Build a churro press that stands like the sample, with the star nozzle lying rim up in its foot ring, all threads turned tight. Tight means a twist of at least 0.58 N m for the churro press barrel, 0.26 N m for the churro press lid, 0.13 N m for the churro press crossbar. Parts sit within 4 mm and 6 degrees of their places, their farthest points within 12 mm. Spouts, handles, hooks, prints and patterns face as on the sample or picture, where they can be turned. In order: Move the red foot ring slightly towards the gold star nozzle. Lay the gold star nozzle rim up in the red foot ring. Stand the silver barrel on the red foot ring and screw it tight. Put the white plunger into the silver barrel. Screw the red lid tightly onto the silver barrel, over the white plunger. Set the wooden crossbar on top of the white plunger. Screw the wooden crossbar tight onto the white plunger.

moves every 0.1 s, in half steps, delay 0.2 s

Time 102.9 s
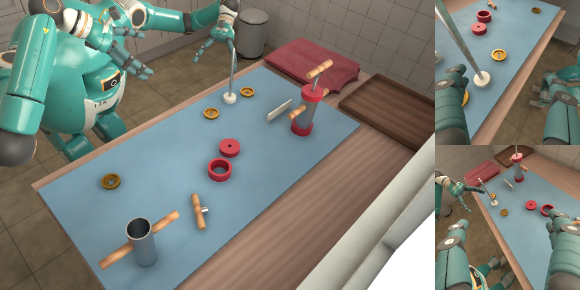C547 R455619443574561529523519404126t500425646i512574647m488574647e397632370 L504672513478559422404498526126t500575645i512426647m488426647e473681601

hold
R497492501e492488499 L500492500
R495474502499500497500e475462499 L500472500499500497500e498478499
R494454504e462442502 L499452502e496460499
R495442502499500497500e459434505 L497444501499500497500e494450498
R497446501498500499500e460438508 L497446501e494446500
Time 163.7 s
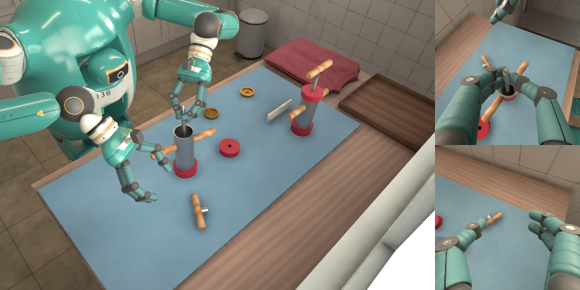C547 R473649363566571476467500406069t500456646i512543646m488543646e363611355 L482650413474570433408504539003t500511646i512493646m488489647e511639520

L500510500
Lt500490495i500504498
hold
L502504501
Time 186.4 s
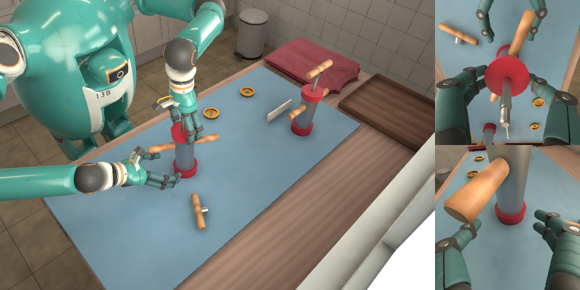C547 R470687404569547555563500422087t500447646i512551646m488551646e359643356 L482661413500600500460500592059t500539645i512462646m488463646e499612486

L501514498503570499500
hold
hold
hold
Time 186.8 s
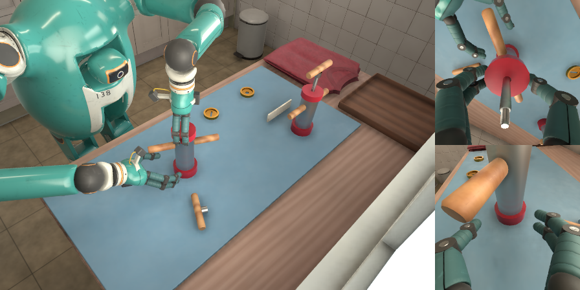C547 R470687404569547555563500422087t500447646i512551646m488551646e359643356 L482661413500600500511500599059t500538645i512462646m488463646e498612486

L500508500500502500500t500472493i500522496m500521496
L500502500t500490498i500508499m500507499
L500500500t500501500i500499500m500499500
Lt500502500i500498500m500498500
Lt500503500i500497500m500497500
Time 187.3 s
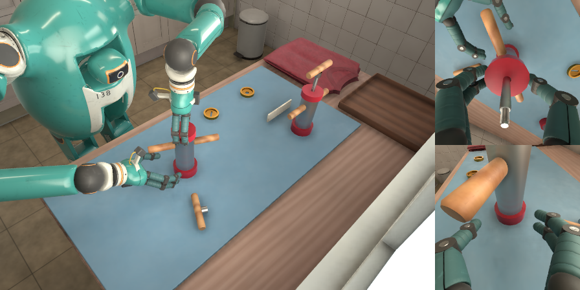C547 R470687403569547555563500422087t500447646i512551646m488551646e359643356 L482661413500600500512500599061t500540645i512461647m488462646e499612486

L500502500502494501500t500503500i500496500m500496500
L500502500501454503500t500507500i500493500m500493500
L500502500499410502500t500505500i500495500
L500500500500390500500
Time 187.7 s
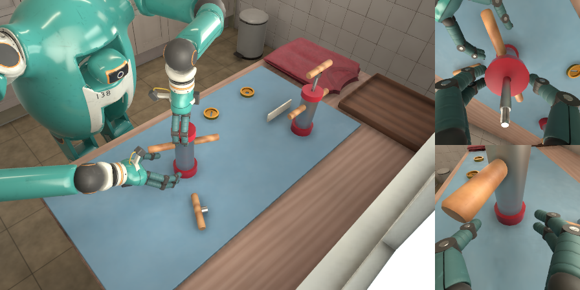C547 R470687403569547555563500422087t500447646i512551646m488551646e359643356 L482661413499600501506499600068t500543645i512457647m488458646e499612486

L500500500500388500500
L500502500500388500500
L500504500499386502500
L498502499499388502500
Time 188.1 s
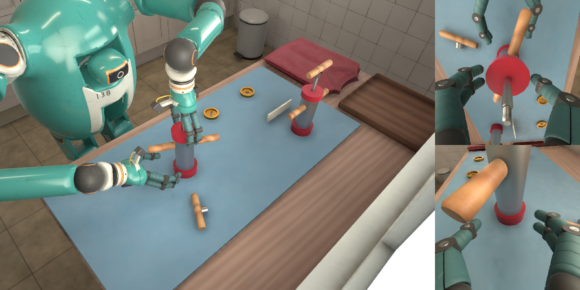C547 R470687403569547555563500422087t500447646i512551646m488551646e359643356 L482661413500600500432500573077t500547645i512454647m488453646e499611486

L500500500499388502500
L500500500500388500500
L500502500500388500500e497486501
L498502499499390502500
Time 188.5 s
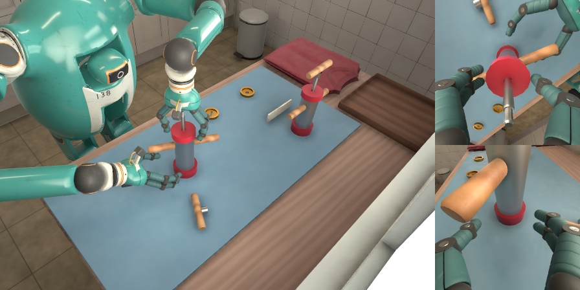C547 R470687403569547555563500422087t500447646i512551646m488551646e359643356 L482661413500600499400500496077t500547645i512454647m488453646e499610487

L498500499499388502500
L500502500501388503500
L501500498499388502500
L501500498500388500500
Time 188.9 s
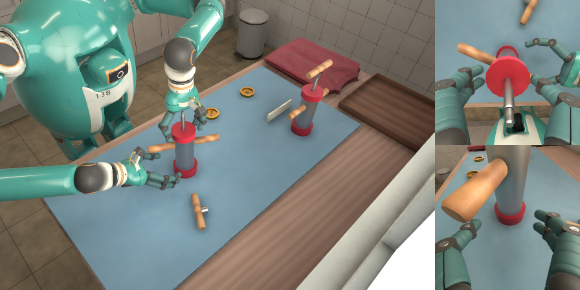C547 R470687403569547555563500422087t500447646i512551646m488551646e359643356 L482661413500600499437500423077t500547645i512454647m488453646e498607487

L500500500500388500500
L500502500499388502500
L500502500499388502500
L502500501501388503500
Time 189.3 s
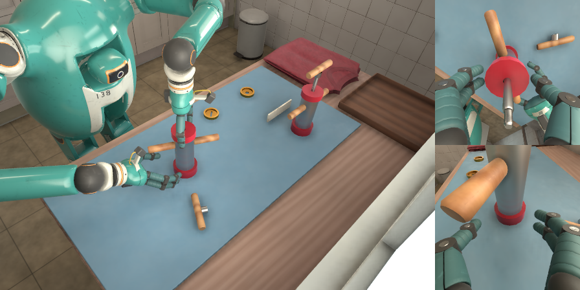C547 R470687403569547555563500422087t500447646i512551646m488551646e359643356 L482661413501600500516499401077t500547645i512454647m488453646e498605487

L501500498501388503500
L501500498500388500500
L500500500500388500500
L499500502500388500500
